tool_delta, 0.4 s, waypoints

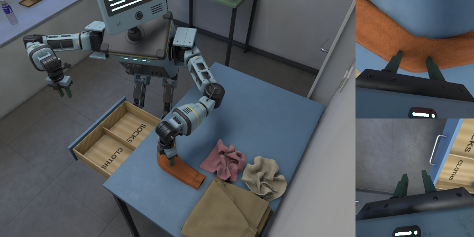R -612 1028 1013, 0 100 0, 98 0 -19, 35. L -74 1146 695, 0 100 -1, 46 -1 -89, 60. Base. Camera 1962, -2 77 63, 100 3 0

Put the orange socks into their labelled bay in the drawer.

R499499501499500501500 L500500504500500500492 B500500500
